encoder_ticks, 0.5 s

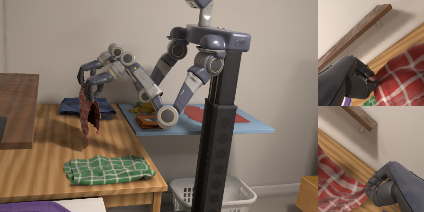R joints 13 35 -18 104 6 -89 9, 565 -185 1074, 21 0 -98, 98 1 21, 0, tips 15 43 122, 20 56 126, 4 53 125, -13 48 122, -27 50 109. L joints 13 42 -40 102 3 -91 32, 562 95 1075, 21 0 -98, -98 -1 -21, 0, tips 20 -44 123, 23 -57 127, 4 -46 122, -13 -47 122, -28 -49 109. Torso joints 654. Base. Camera 739 1622 1493, -30 -92 -27, -96 28 9
2191,2449,1846,3233,2111,1037,2145,0,15,43,122,20,56,126,4,53,125,-13,48,122,-27,50,109,2194,2530,1594,3204,2084,1010,2409,0,20,-44,123,23,-57,127,4,-46,122,-13,-47,122,-28,-49,109,654,0,0,2048

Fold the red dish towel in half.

2190,2449,1846,3236,2111,1035,2146,0,19,69,109,20,34,117,5,44,121,-13,48,122,-27,49,109,2195,2527,1592,3210,2080,1010,2410,0,19,-71,108,19,-35,116,5,-44,121,-13,-47,122,-28,-49,109,654,-11,0,2048
